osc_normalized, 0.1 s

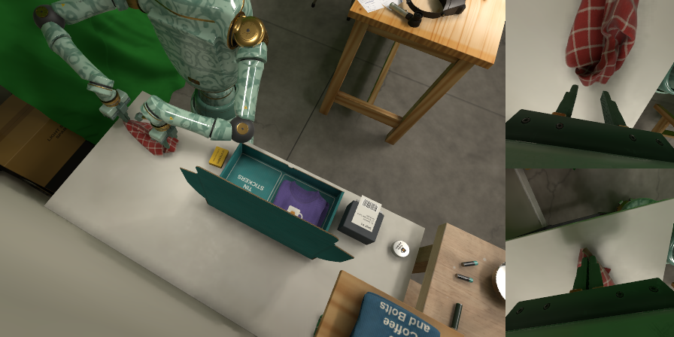R 441 -159 829, -1 5 -100, -100 1 1, 2. L 448 76 856, 0 0 -100, -100 0 0, 43. Base. Camera 792 599 1864, -36 -17 -92, -46 89 2

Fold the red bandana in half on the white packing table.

[0.000, 0.000, 0.000, 0.000, 0.000, 0.000, 1.00, 0.003, -0.003, -0.018, 0.000, 0.000, 0.000, 0.22, 0.000, 0.000, 0.000]
